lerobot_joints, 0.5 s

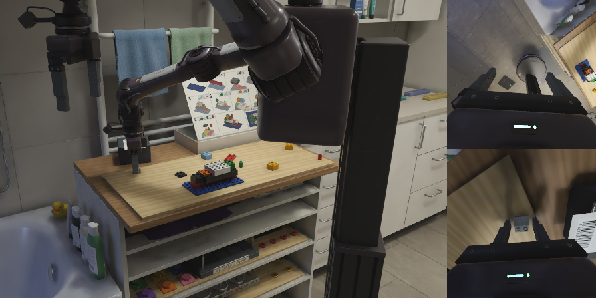R joints 74 18 -116 20 -64 22 75, 621 -351 32, 0 0 -100, 42 -91 0, 46. L joints 150 32 -135 103 -75 45 147, 471 209 424, 0 0 -100, 0 -100 0, 110. Torso joints 847. Base. Camera 29 937 618, 19 -92 -35, -98 -21 1
{"right_j1.pos": 74.5, "right_j2.pos": 18.4, "right_j3.pos": -115.6, "right_j4.pos": 19.8, "right_j5.pos": -63.8, "right_j6.pos": 22.3, "right_j7.pos": 75.4, "right_grip.pos": 42, "left_j1.pos": 149.9, "left_j2.pos": 32.4, "left_j3.pos": -134.5, "left_j4.pos": 103.0, "left_j5.pos": -74.8, "left_j6.pos": 44.8, "left_j7.pos": 146.8, "left_grip.pos": 100, "t1.pos": 846.9, "forward.pos": 0.0, "left.pos": 0.0, "turn_left.pos": 0.0}

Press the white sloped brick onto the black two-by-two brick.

{"right_j1.pos": 74.5, "right_j2.pos": 18.1, "right_j3.pos": -115.8, "right_j4.pos": 19.2, "right_j5.pos": -64.2, "right_j6.pos": 22.6, "right_j7.pos": 75.5, "right_grip.pos": 0, "left_j1.pos": 149.9, "left_j2.pos": 32.4, "left_j3.pos": -134.5, "left_j4.pos": 103.0, "left_j5.pos": -74.8, "left_j6.pos": 44.8, "left_j7.pos": 146.8, "left_grip.pos": 100, "t1.pos": 846.9, "forward.pos": 0.0, "left.pos": 0.0, "turn_left.pos": 0.0}
